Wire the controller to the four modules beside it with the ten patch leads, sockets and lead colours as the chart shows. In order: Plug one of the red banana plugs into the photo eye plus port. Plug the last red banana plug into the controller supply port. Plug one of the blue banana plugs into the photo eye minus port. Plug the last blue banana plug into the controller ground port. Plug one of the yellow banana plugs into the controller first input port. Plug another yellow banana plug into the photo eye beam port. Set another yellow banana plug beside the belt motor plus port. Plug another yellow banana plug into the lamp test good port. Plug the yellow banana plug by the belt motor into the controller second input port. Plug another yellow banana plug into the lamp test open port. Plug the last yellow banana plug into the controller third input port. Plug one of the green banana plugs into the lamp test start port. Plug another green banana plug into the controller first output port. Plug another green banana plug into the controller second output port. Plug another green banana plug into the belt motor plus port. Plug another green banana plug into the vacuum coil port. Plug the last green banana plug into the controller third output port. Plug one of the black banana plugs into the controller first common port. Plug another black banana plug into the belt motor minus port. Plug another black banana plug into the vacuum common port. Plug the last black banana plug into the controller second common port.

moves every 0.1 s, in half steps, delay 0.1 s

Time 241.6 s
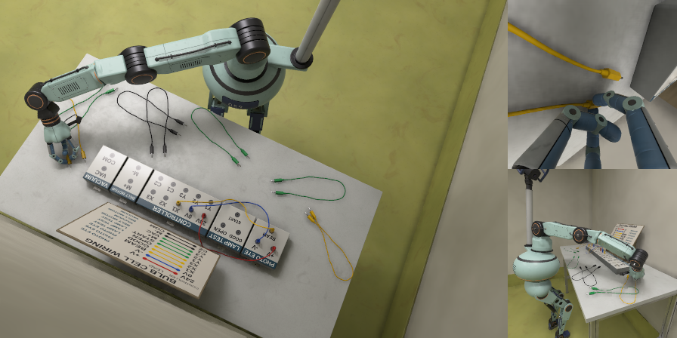C572 R369878374521579442526438426022t500528603i508504641m484510647e437808432

Ri489496492
Ri490498494
Rt500500497i492500495
Ri494502498m506495497
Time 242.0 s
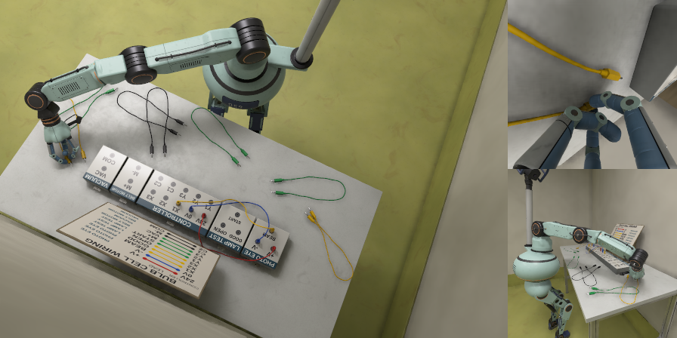C572 R369878374521579442526438426019t500528603i505499637m484510647e437808432

Ri496504499m506493497
Ri497504500
hold
R500500500
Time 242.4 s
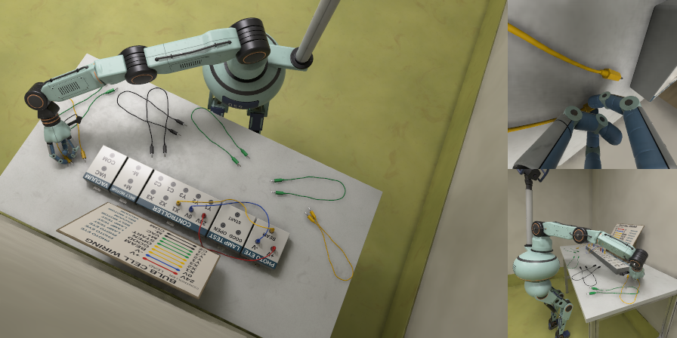C572 R369878374521579442526438426019t500528600i505500638m484511647e437808432

R500498500
hold
hold
hold
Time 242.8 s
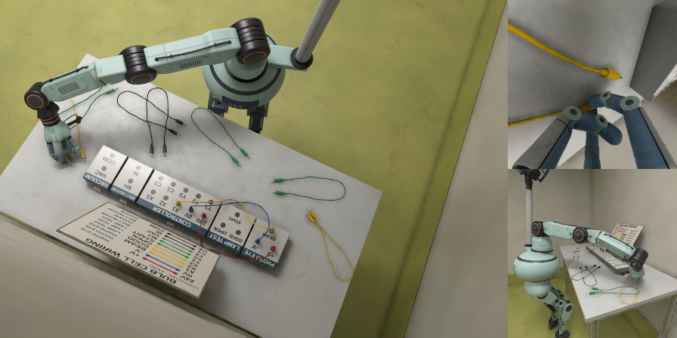C572 R369878374521579442526438426019t500528600i506500638m483509647e437808432

hold
Rt500499499i490497497m507497500
Ri488497493m513493493
hold
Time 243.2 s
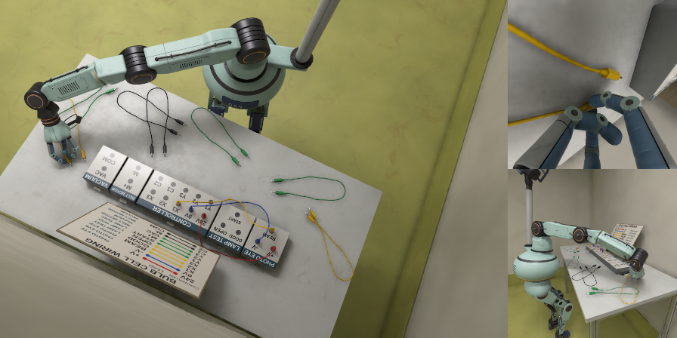C572 R369878374521579442526438426019t500528599i505500639m483509647e437808432

Rt500500501i492502495
Ri495506499m510493494
Rt500501502i498508502m507492496
Ri499509503m506491496
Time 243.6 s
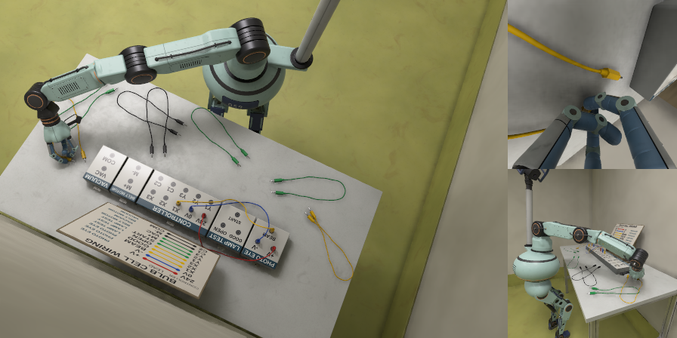C572 R369878374521579442526438425018t500527599i501494634m486510646e437808432

hold
hold
hold
R500486500
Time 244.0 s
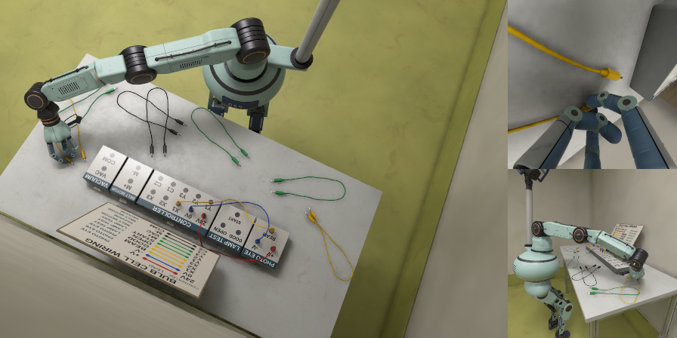C572 R369878374521579442526438425018t500528601i505497637m484509647e437808432

R500470500
R500456500
R500450500
R500448500
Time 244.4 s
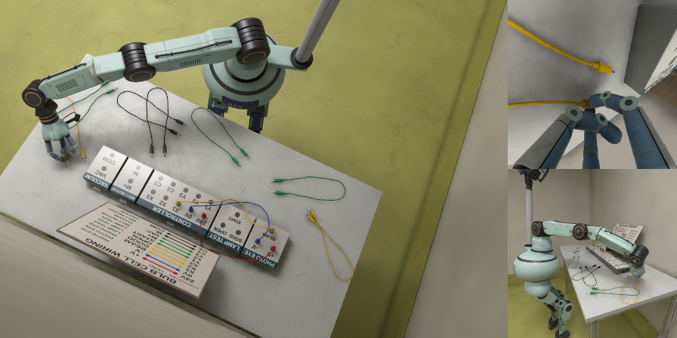C572 R369873374521579442525438425019t500528601i506500640m483505646e437802431

R500454500
R500472500
hold
hold
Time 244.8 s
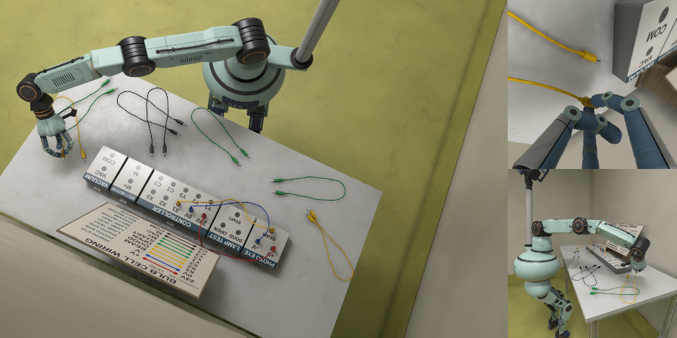C572 R369863374521579442526438425019t500528601i506503640m483503646e438795431

hold
hold
hold
Rt500499499
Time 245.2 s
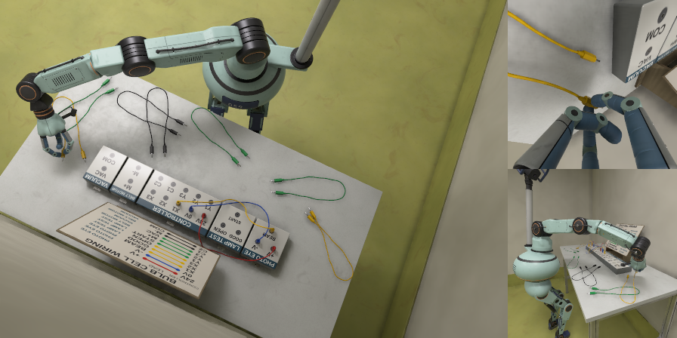C572 R369863374521579442526438425019t500528601i506503640m483502646e438795431

Rm509497496
R500498500m510497496
R497478517504502501500t500500501m510497496
R493454535510506501500
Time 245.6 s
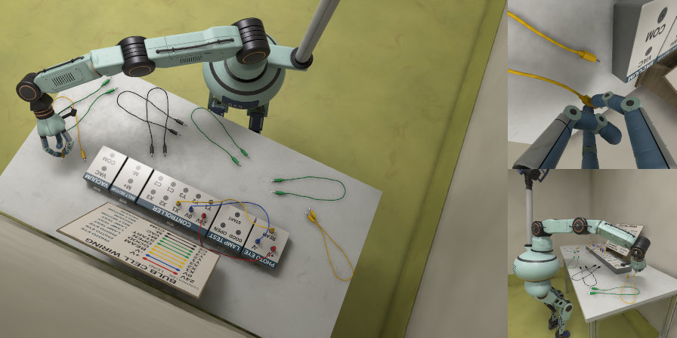C572 R369863374521579442526438425018t500527600i506503641m484501645e438795431

R492432548514510503500t500501502i493498496m507500498
R492422554516510504500
R492412554517510505500
R494410550518510507500
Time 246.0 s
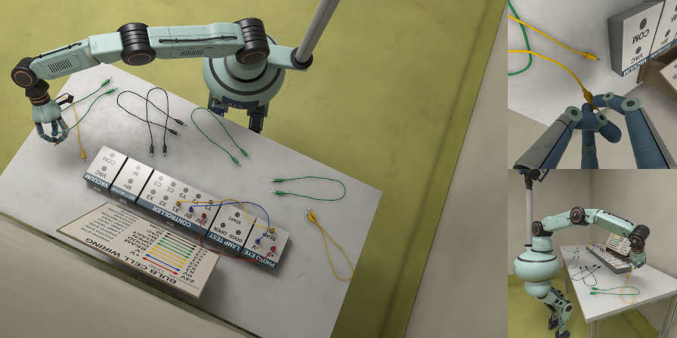C572 R367850384515584448522446419017t500528602i506505641m487498644e440778433

R496404544519508510500
R498402540519508513500
R499402535520508514500
R502400530519506515500
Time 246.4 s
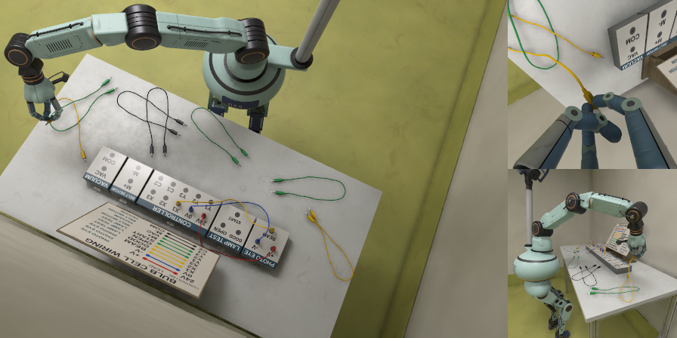C572 R366829394505591459519459411017t500529602i506505641m487498644e447761435

R503398523517506517500
R503396517517506520500
R507396510517506520500
R510394504516504521500
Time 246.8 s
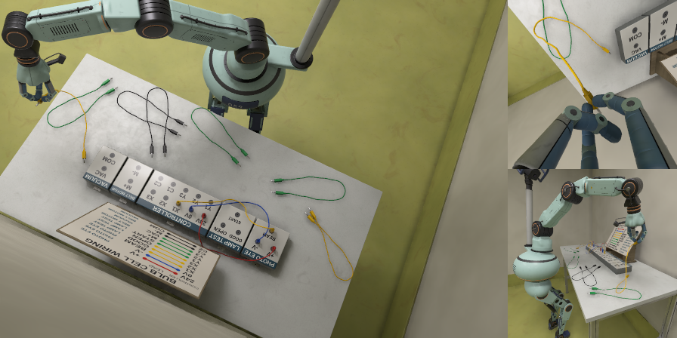C572 R366807400491595471519473406017t500528602i506505641m487498644e456746435

R511396497514504522500
R511396491516504524500
R514398486513502524500
R515400481510502524500
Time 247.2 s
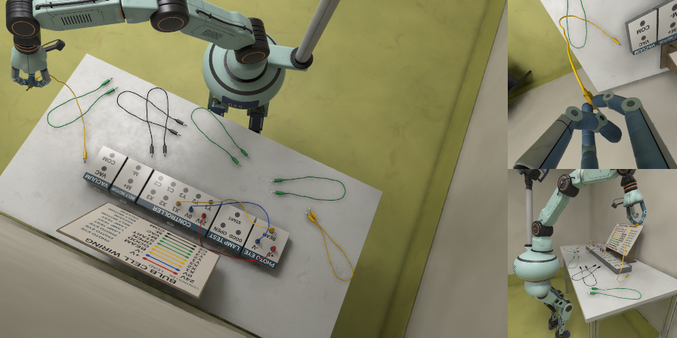C572 R368784400474595483519488403017t500529602i506505641m487498644e467735433

R517400477512502525500
R515400473509502525500
R518402467506500525500
R519404466506500525500
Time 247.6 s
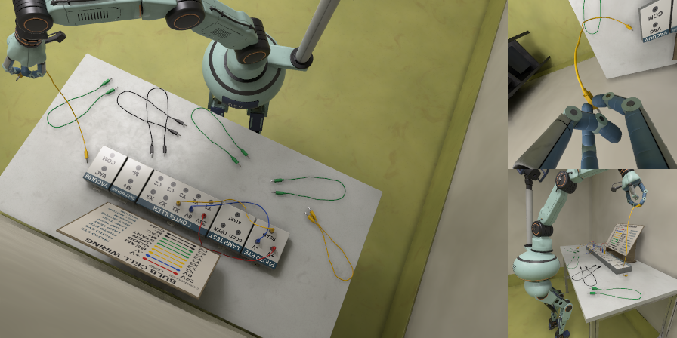C572 R371761396456589490519498402017t500529602i506505641m487498644e477729431

R521404462505500527500
R522408457502500527500
R522410454500498525500
R522410452499498524500
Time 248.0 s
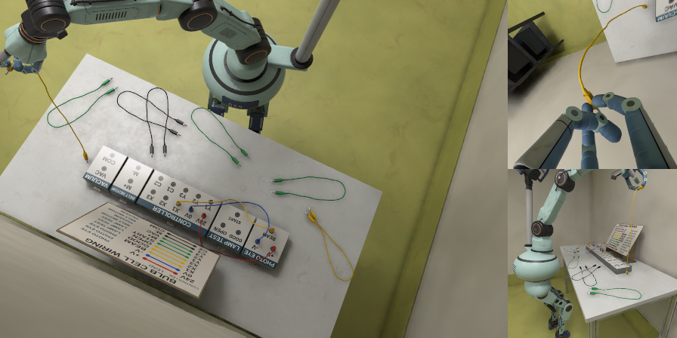C572 R375740388439579493518505402017t500528602i506505641m487498644e484725428

R522414452497496525500
R521422453496496524500
R514450472496498516500
R503484489
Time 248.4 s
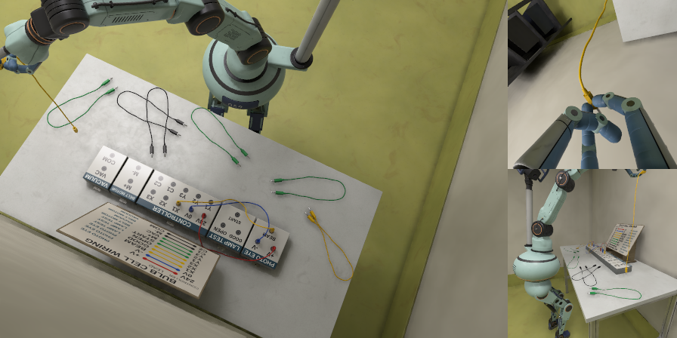C572 R380721377426567490519506402017t500529602i506505641m487498644e488725424

hold
hold
hold
B500502500
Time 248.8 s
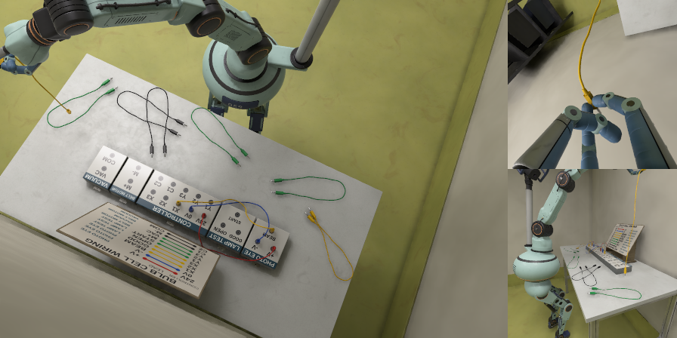C572 R380719376425565489520506402017t500528602i506505641m487498644e488725424

B499505500
B498509500
B497513500
B496517500
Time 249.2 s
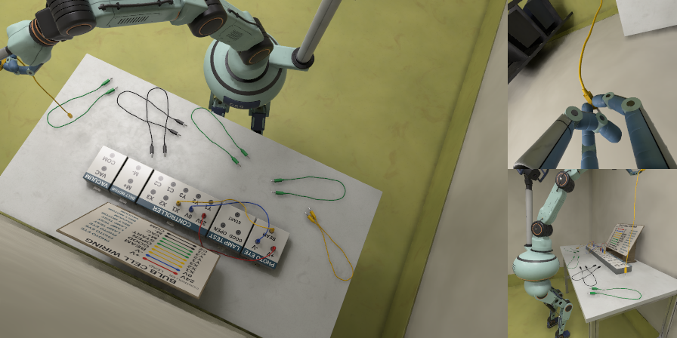C572 R383719376425565489520506402017t500529602i506505641m487498644e492725424

B496521500
B495525500
B494528500
B494530500
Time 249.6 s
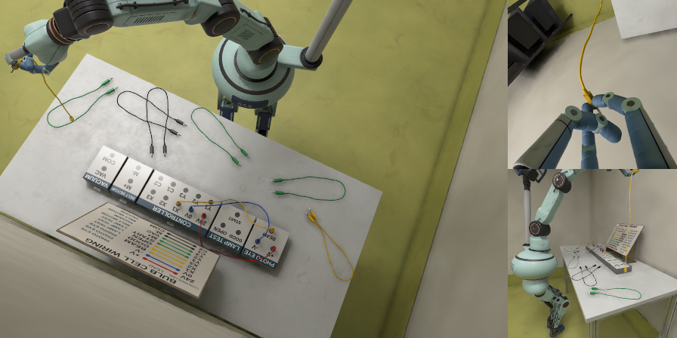C572 R391719377425565489520506402017t500529602i506505641m487498644e499725425

B493533500
B493535500
B492536500
B492537500
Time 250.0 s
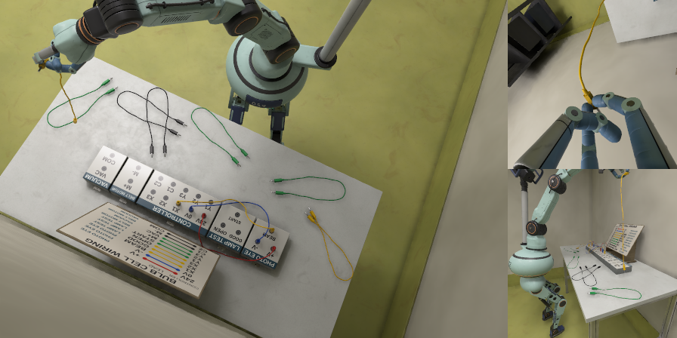C572 R406719378425565489520506402017t500528602i506505641m487498644e514725426

B492537501
B493537501
B493536500
B493536500
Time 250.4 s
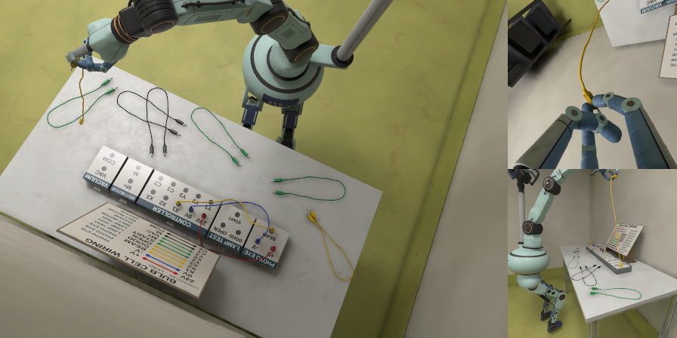C572 R423719380425565489520506402017t500529602i506505641m487498644e531725428

B493534500
B493531500
B494528500
B495526500
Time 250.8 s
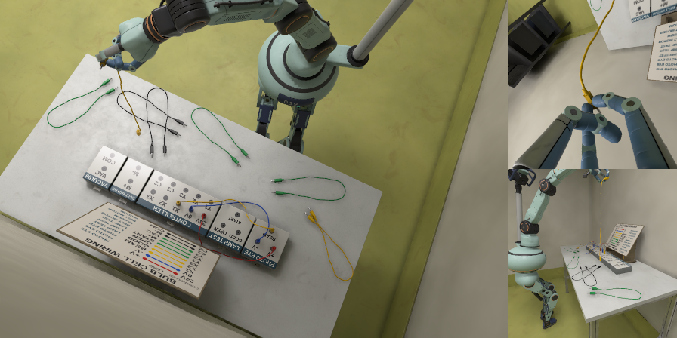C572 R439719381425565489520506402017t500528602i506505641m487498644e546725430

R500500500 B496522500
B496518500
B497514500
B498510500
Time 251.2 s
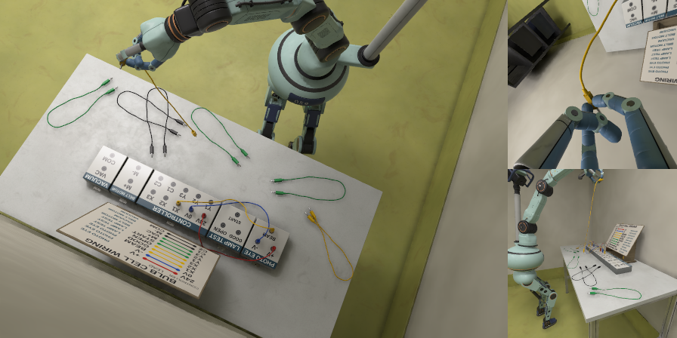C572 R449719382425565489520506402017t500529602i506505641m487498644e556725431

B499506500
hold
hold
hold
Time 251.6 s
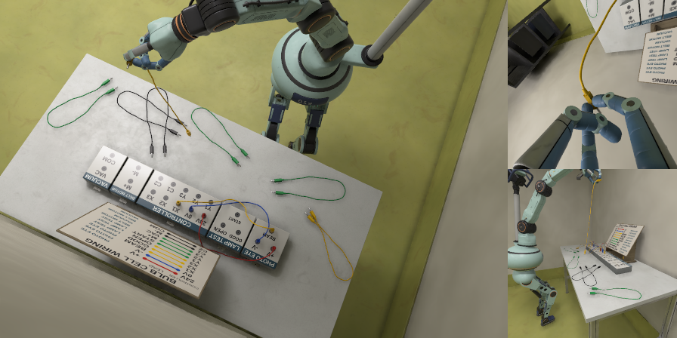C572 R452719383425565489520506402017t500529602i506505641m487498644e559725431

hold
hold
hold
hold
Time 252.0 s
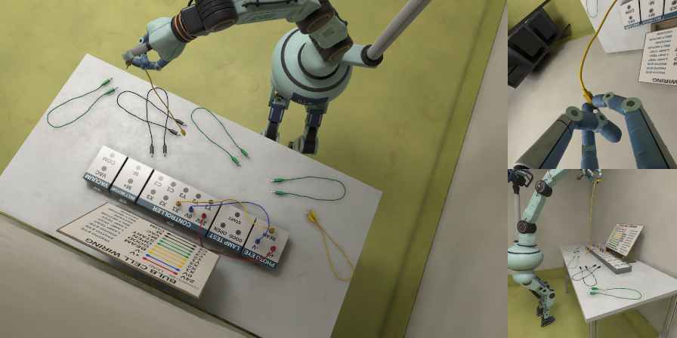C572 R451719383425565489520506402017t500528602i506505641m487498644e559725431

hold
hold
hold
hold
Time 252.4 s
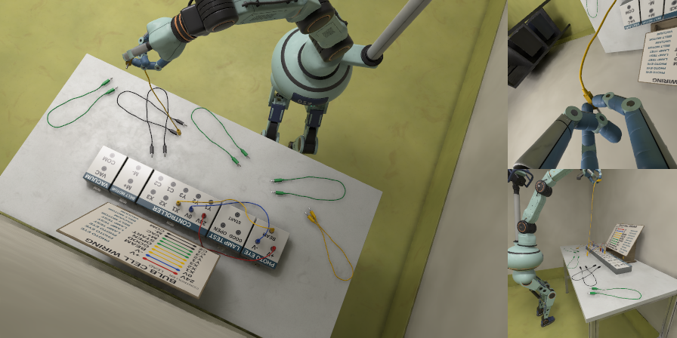C572 R451719383425565489520506402017t500529602i506505641m487498644e559725431

hold
R528498500506496503500
R559498499509490506500
R578496500510488507500
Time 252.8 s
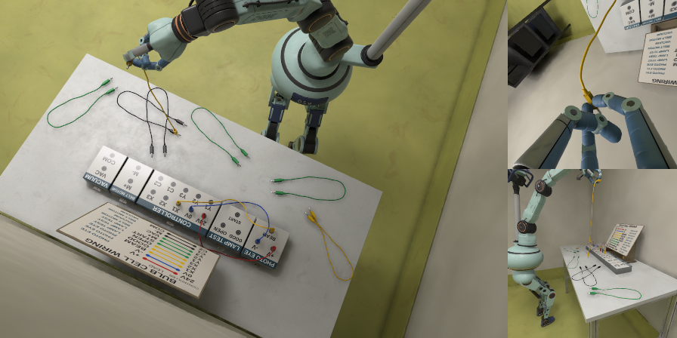C572 R453719383424565489521508402017t500528602i506505641m487498644e562723432

R575498501511488508500
R569500498513488507500
R571502496511488506500
R573502496511488506500
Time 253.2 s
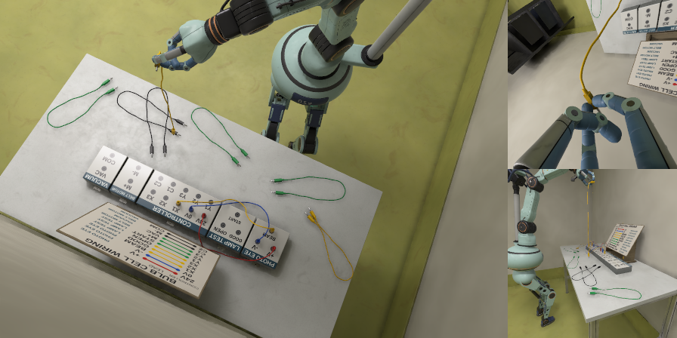C572 R469718383421561487529517406017t500529602i506505641m487498644e581714440

R572506498513488507500
R571510496513486507500
R569514492513486507500
R569518492513488507500
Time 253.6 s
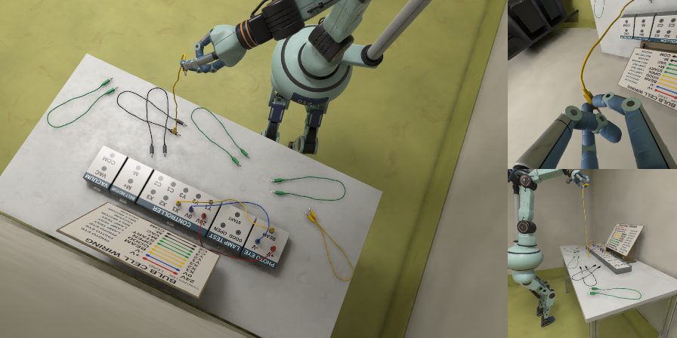C572 R485720382419557485536528411017t500529602i506505641m487498644e595711449

R565524491514488508500
R549538484514486508500
R532552478514484505500
R522560474514484505500
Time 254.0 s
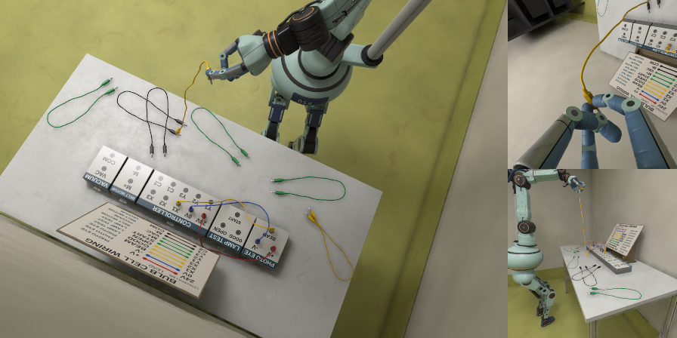C572 R498725379417553482542539418017t500528602i506505641m487498644e602710457

R518562473514486508500
R515562470514486508500
R514564466514484508500
R512574456517482511500
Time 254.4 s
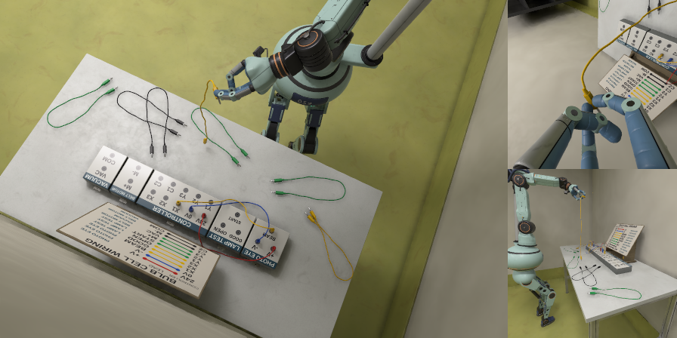C572 R503739373416550479548551428017t500529602i506505641m487498644e602710459

R515584445521478512500
R518586439521476512500
R519586438520476514500
R522586440520476514500
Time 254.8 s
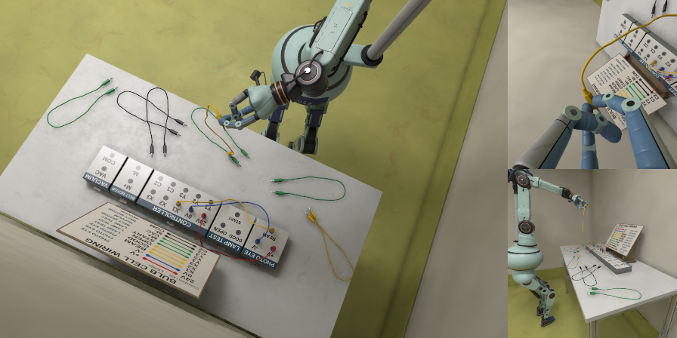C572 R506756362415545473552565445017t500528602i506505641m487498644e598710453

R526588445523476514500
R530588449523476514500
R533590452521476512500
R536590454521478512500
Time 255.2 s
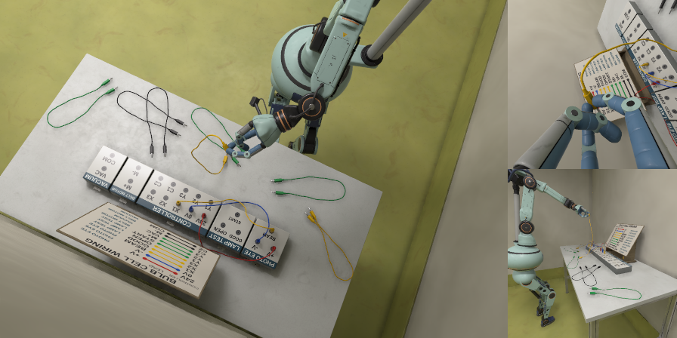C572 R511775349416541466552578466017t500529602i506505641m487498644e594712443

R536590457520478514500
R536592460520476514500
R538592461521476512500
R539594463521478512500
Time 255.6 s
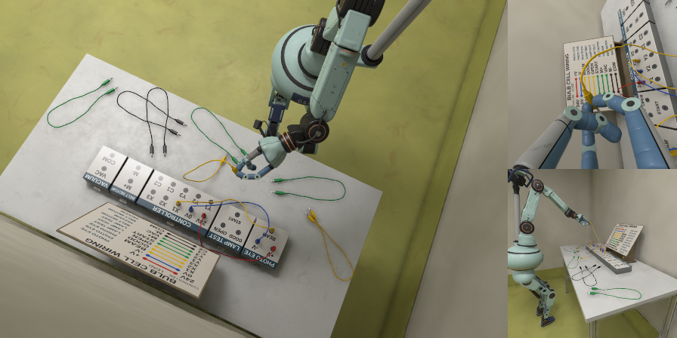C572 R519795339418538458547587488017t500529602i506505641m487498644e591717429

R539592463520478514500
R539590466520478514500
R541592464520478511500
R541592464517480511500
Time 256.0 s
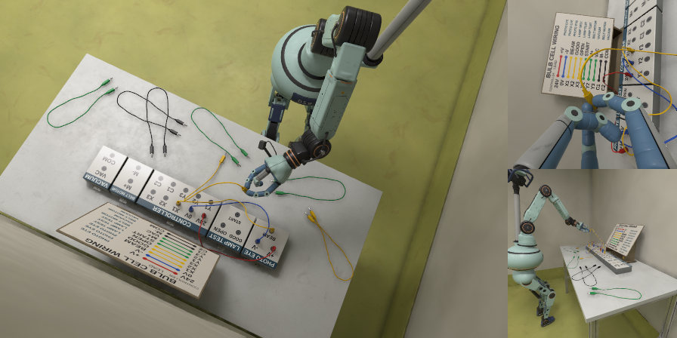C572 R528816330421537451538592510017t500528602i506505641m487498644e589725414

R538592464519480513500
R536592463519480513500
R534590466516482510500
R522580466514484508500
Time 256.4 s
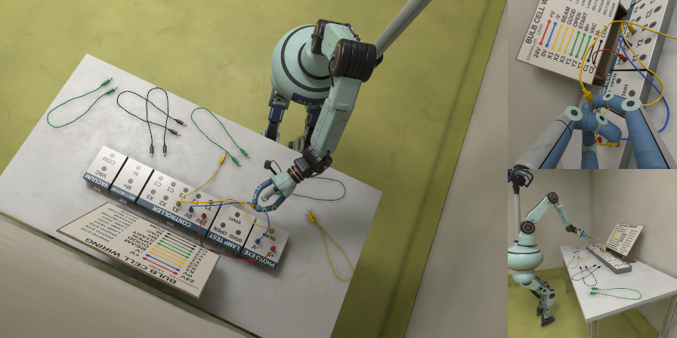C572 R536836322425538445526592528017t500529602i506505641m487498644e589737398

R508566466513486507500
R488550469507492504500
R474530475
R481514485
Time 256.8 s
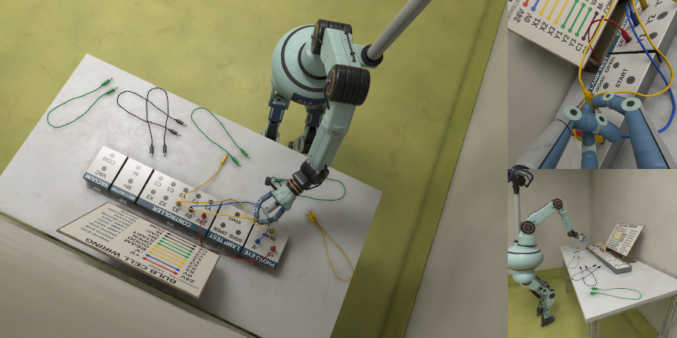C572 R538851314428539442518591538017t500528602i506505641m487498644e588749388

hold
hold
hold
R479504490507494513500
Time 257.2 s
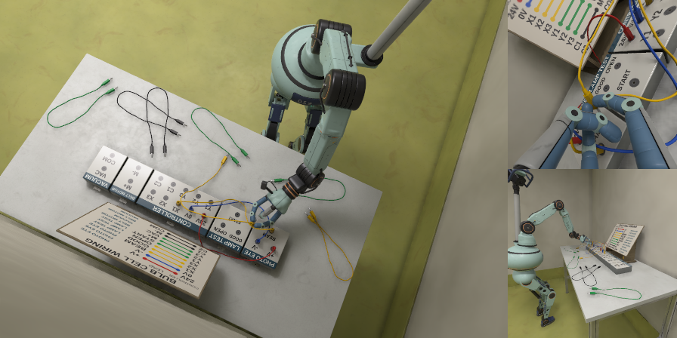C572 R536853312429539442518591538017t500529602i506505641m487498644e587751387

R459508479516490524500
R452512475517488528500
R454514478517488528500
R464518482513490524500
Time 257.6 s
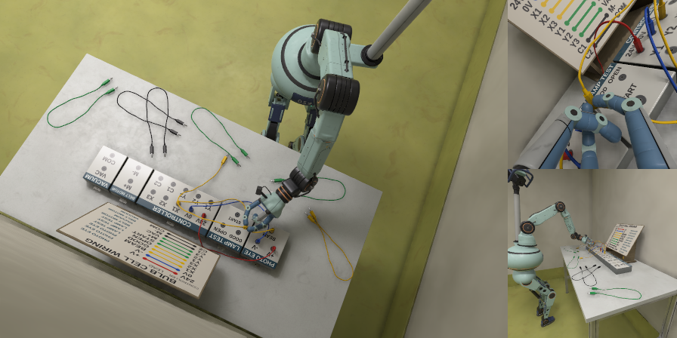C572 R529854308427534441503588547017t500529602i506505641m487498644e583756384

R476518488510492518500
R489512494506496511500
hold
hold
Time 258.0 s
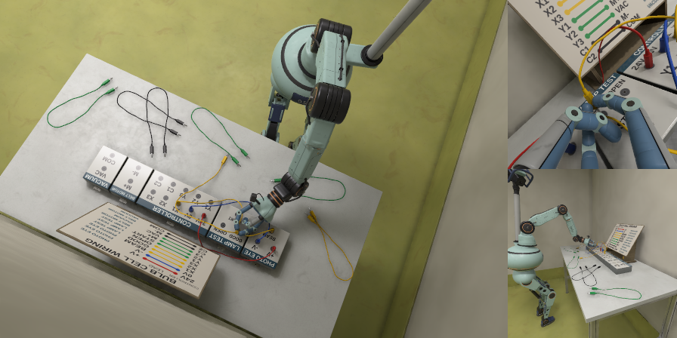C572 R523858306426528439488583554017t500528602i506505641m487498644e580763381

hold
R500506497
R499512496
R500516497
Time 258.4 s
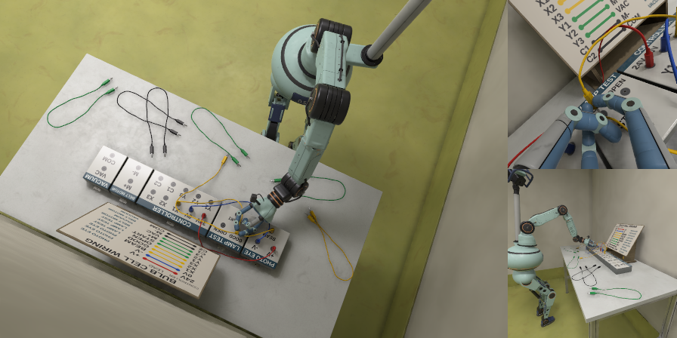C572 R523859305426528439488583554017t500529602i506505641m487498644e580763381

R500516500
R503510503
R504510507i493498496
R507512510
